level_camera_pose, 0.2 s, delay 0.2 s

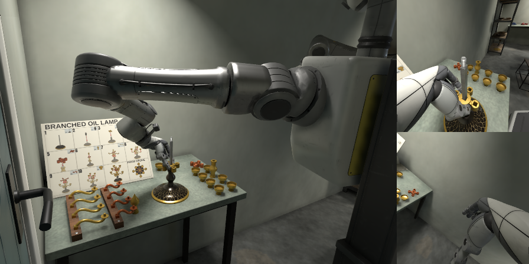R 441 142 1170, 6 100 2, -55 2 83, 104, tips 9 -10 133, 25 112 135, 7 113 135, -11 113 131. L -94 411 911, 50 86 -15, -20 -5 -98, 15, tips 15 -28 134, 18 -70 135, 7 -48 68, -11 -47 60. Base. Camera 543, 1 28 96, 100 -5 0
R610535542506600502445502583104t500500500i500500500m500500500r500500500 L477603478550586485480495402015t500500500i500500500m500500500r500500500 B500500500

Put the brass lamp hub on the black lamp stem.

L477603478549586485480495402000t497480495i502520493
